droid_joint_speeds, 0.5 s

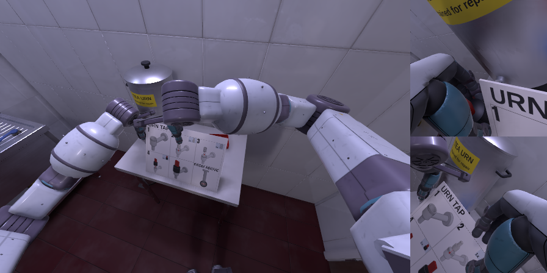R joints 86 29 -75 133 42 -104 85, 522 48 333, 5 2 -100, 99 10 6, 41, tips 21 27 153, 33 89 155, 9 88 154. L joints 48 42 -37 112 22 -95 60, 697 270 186, -1 1 -100, -91 -41 0, 36, tips 22 -28 153, 34 -85 155, 9 -85 155. Torso joints 543. Base. Camera 141 -10 721, 67 -8 -74, -12 -99 0

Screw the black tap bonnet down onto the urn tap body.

[0.00, 0.00, 0.00, 0.00, 0.00, 0.00, 0.00, 0.65, 0.000, 0.000, 0.000, 0.000, 0.000, 0.000, 0.000, 0.000, 0.000, -0.02, 0.17, 0.03, -0.01, 0.40, 0.45, -0.60, 0.85, 0.002, -0.032, -0.008, -0.002, 0.016, -0.003, -0.002, 0.016, -0.006, 0.000, 0.000, 0.000, 0.000]
